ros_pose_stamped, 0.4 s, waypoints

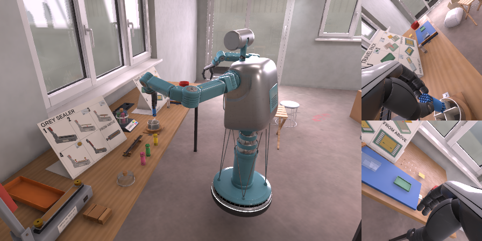R 511 -322 163, 0 0 -100, 100 8 0, 40, tips 15 19 124, 21 74 125, 5 74 125. L 474 451 174, 0 0 -100, -54 84 0, 18, tips 15 -30 124, 21 -63 125, 4 -64 126. Base. Camera -447 1514 741, 51 -75 -43, -83 -56 -1
right_pose: {position: {x: 0.5108, y: -0.3217, z: 0.1631}, orientation: {x: 0.680, y: 0.734, z: 0.001, w: 0.000}}
right_gripper: {position: 0.0396}
right_thumb: {thumb_x: 0.0147, thumb_y: 0.0193, thumb_z: 0.1245}
right_index: {index_x: 0.0207, index_y: 0.0737, index_z: 0.1253}
right_middle: {middle_x: 0.0045, middle_y: 0.0740, middle_z: 0.1252}
left_pose: {position: {x: 0.4740, y: 0.4513, z: 0.1739}, orientation: {x: -0.282, y: 0.960, z: 0.001, w: 0.000}}
left_gripper: {position: 0.0183}
left_thumb: {thumb_x: 0.0153, thumb_y: -0.0303, thumb_z: 0.1242}
left_index: {index_x: 0.0208, index_y: -0.0635, index_z: 0.1252}
left_middle: {middle_x: 0.0035, middle_y: -0.0636, middle_z: 0.1257}
base: {forward: 0.0000, left: 0.0000, turn_left: 0.000}

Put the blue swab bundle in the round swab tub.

right_gripper: {position: 0.0399}
right_thumb: {thumb_x: 0.0149, thumb_y: 0.0195, thumb_z: 0.1244}
right_index: {index_x: 0.0207, index_y: 0.0738, index_z: 0.1253}
right_middle: {middle_x: 0.0046, middle_y: 0.0738, middle_z: 0.1252}
left_pose: {position: {x: 0.4733, y: 0.4362, z: 0.1509}, orientation: {x: -0.286, y: 0.958, z: -0.001, w: 0.006}}
left_gripper: {position: 0.0030}
left_thumb: {thumb_x: 0.0159, thumb_y: -0.0374, thumb_z: 0.1229}
left_index: {index_x: 0.0204, index_y: -0.0601, index_z: 0.1242}
left_middle: {middle_x: 0.0039, middle_y: -0.0598, middle_z: 0.1244}
